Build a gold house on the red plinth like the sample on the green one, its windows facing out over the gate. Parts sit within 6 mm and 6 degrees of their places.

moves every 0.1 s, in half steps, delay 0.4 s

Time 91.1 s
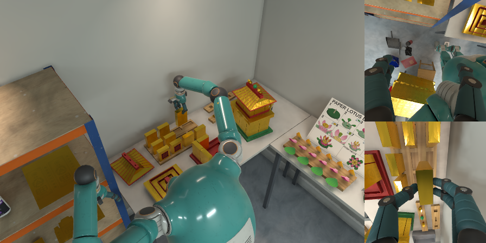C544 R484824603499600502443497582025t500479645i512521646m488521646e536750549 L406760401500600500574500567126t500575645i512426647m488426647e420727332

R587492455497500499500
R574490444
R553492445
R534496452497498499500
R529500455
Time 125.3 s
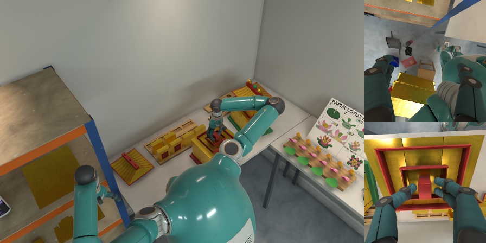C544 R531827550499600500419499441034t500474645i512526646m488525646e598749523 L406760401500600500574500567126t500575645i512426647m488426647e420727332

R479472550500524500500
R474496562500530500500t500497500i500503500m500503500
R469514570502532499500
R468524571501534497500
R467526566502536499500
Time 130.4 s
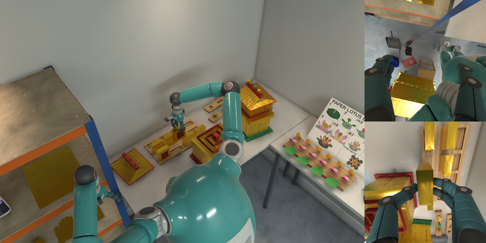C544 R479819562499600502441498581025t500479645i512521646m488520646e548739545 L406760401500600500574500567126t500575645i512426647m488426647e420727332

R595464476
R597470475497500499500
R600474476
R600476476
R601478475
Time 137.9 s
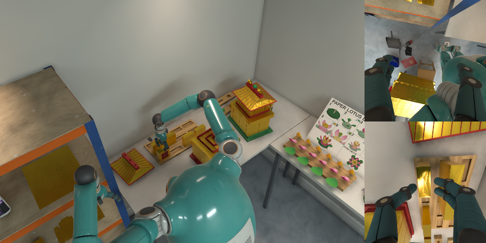C544 R451849550499600501442498581035t500474645i512526646m488526646e518753547 L406760401500600500574500567126t500575645i512426647m488426647e420727332

Ri500495500m500495500
Rt500504500i500495500m500495500
Rt500504500m500496500
Rt500499500i500499500m500499500
R500490500t500503499i500498499m500498499
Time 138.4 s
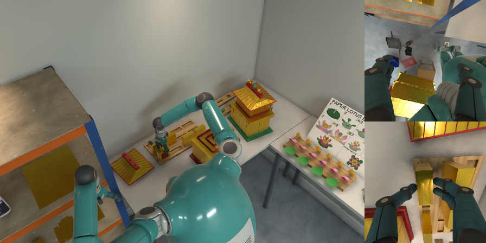C544 R451855550499600502442498582030t500475645i512523646m488523646e516756547 L406760401500600500574500567126t500575645i512426647m488426647e420727332

R500472500t500506498i500496498m500496498
R503448498t500509497i500494498m500494498
R508424498e524452497
R516410495e535444496
R525406492e544446495
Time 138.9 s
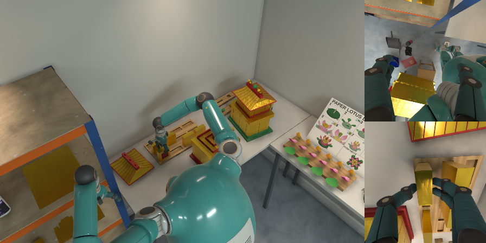C544 R452853550499600502442498581027t500476645i512520646m488520646e516756547 L406760401500600500574500567126t500575645i512426647m488426647e420727332

R536408490498500501500e554448493
R548416487
R561426485
R571434483
R579444481
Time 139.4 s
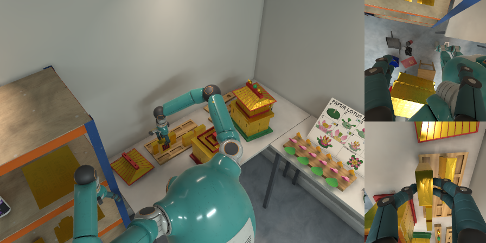C544 R456831548499600502442497581025t500478645i512520646m488520646e524744546 L406760401500600501574500567126t500575645i512426647m488426647e420727332

R587454478
R592466478
R594472479
R594476479
R596478478
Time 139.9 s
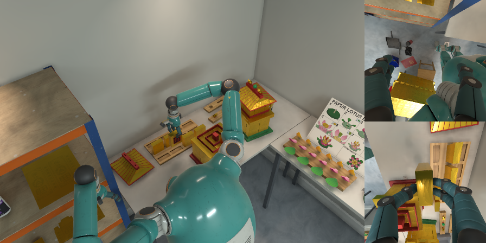C544 R475812544498600503442497581025t500478645i512520646m488520646e546734544 L406760401500600500574500567126t500575645i512426647m488426647e420727332

R595478476497500499500
R593478477
R593480480
R590480479
R578492482e566550451
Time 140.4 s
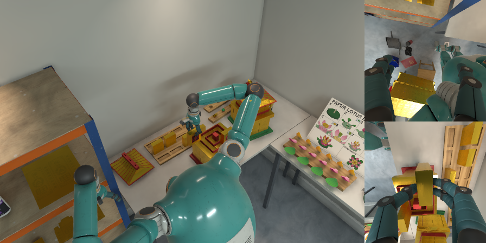C544 R502804539498600504442496581025t500478645i512520646m488520646e575737537 L406760401500600500574500567126t500575645i512426647m488426647e420727332

R559512486
R537526492
R520534498
R506528499
R500514500
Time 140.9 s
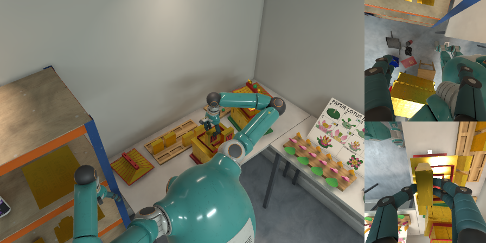C544 R526800533499600503443496582025t500478645i512520646m488520646e599749522 L406760401500600500574500567126t500575645i512426647m488426647e420727332

hold
R500500500
hold
R505502504
R511510510502498499500
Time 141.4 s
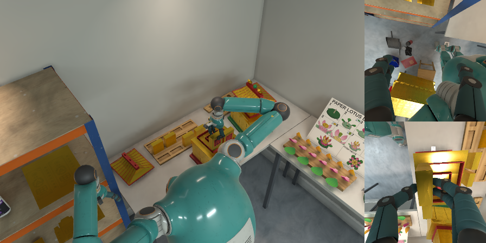C544 R530806533499600503443497582025t500478645i512520646m488520646e604753518 L406760401500600500574500567126t500575645i512426647m488426647e420727332

R511516510503498498500
R506520506
R501522502
R500522500
R500520500
R500518500
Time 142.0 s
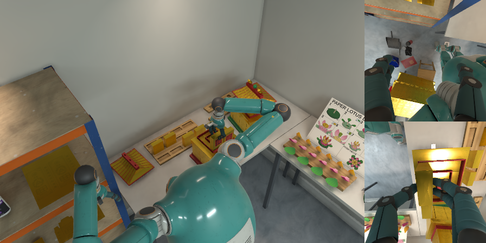C544 R531808534500600504442497581025t500478645i512520646m488520646e605754517 L406760401500600500574500567126t500575645i512426647m488426647e420727332

R500512500
R500504500
hold
hold
Rt500504499i500497499m500497499
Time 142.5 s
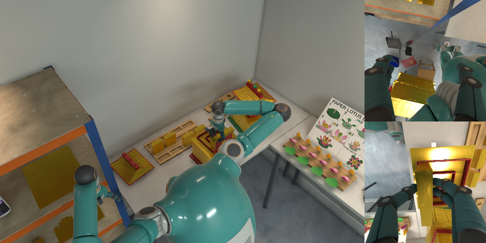C544 R532814534500600505442496581025t500478645i512520646m488520646e605754516 L406760401500600500574500567126t500575645i512426647m488426647e420727332

Rt500500501i500499500m500499500
Rt500498500i500502500m500502500
Rt500497500i500503500m500503500
Rt500497499i500504500m500504500
hold
Rt500498500i500504500m500503500
Rm500503500
R500488500t500499501e501508502
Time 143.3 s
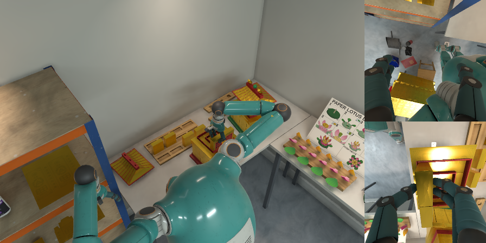C544 R532814534500600505442496581029t500476645i512522646m488522646e605754516 L406760401500600500574500567126t500575645i512426647m488426647e420727332

R500468500t500499501
R499450503t500497500i500502500m500502500
R498436504t500498500
R493446516
R487474533
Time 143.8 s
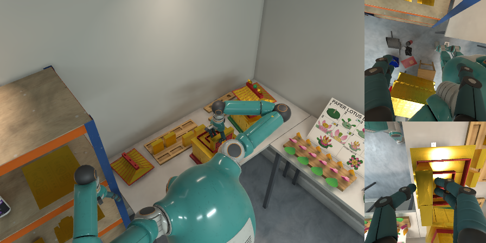C544 R532812534500600505442496581036t500473645i512526646m488526646e605754516 L406760401500600501574500567126t500575645i512426647m488426647e420727332

R480504556
R473526576498502501500
R467536589
R466540595
R464540596
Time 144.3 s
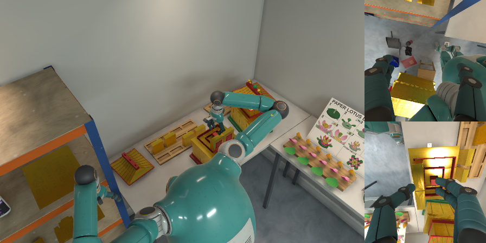C544 R529801540500600505442496581040t500471645i512528646m488528646e602752519 L406760401500600500574500567126t500575645i512426647m488426647e420727332

R465540598500500500500
R466544595
R466550592501502502500e427490541
R470562583e428496539
R474574574
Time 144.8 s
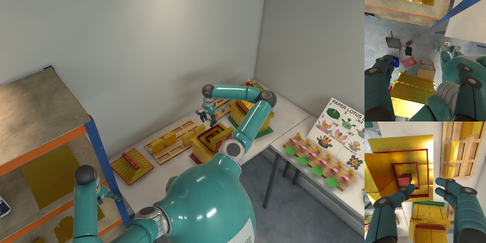C544 R520811565500600502442498582040t500471645i512528646m488528646e589744530 L406760401500600500574500567126t500575645i512426647m488426647e420727332

R480586556
R488596538
R493584520
R498562508
R499536503e485508506
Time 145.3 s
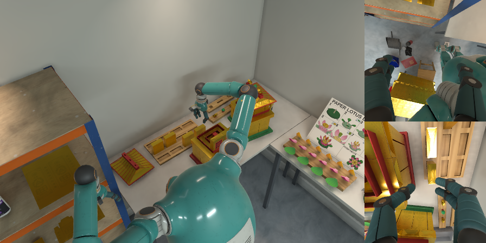C544 R511828587499600501443499582040t500471645i512528646m488528646e569743542 L406760401500600501574500567126t500575645i512426647m488426647e420727331

R500516500
hold
hold
R498516501
R498532504502500499500t500504500i500498500m500498500
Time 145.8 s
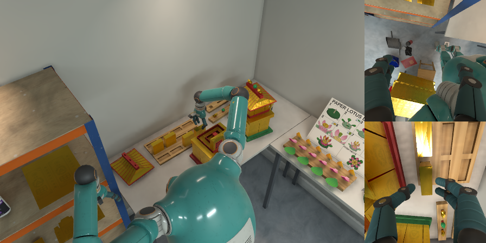C544 R510846591499600501443499582040t500471645i512528646m488528646e560750547 L406760401500600500574500567126t500575645i512426647m488426647e420727332

R498538504t500500501i500501500m500501500
R498532504t500503500i500498500m500498500
R499520503t500503500i500497500m500497500
Rt500506499i500491500m500491500
Rt500505500i500496500m500496500
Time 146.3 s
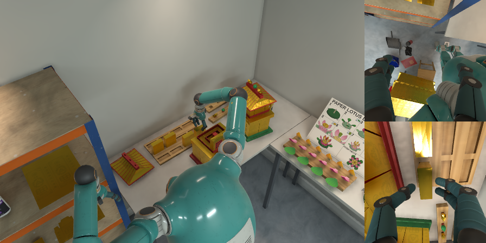C544 R510851591499600502443498582038t500472645i512528646m488527646e558751548 L406760401500600500574500567126t500575645i512426647m488426647e420727332

R500500500t500505500i500496500m500496500
Rt500501500i500500501m500500501
R500498500t500503499i500497500m500497500
R500482500500498500500t500506497i500494498m500494498
R502460499t500507497i500493497m500493497
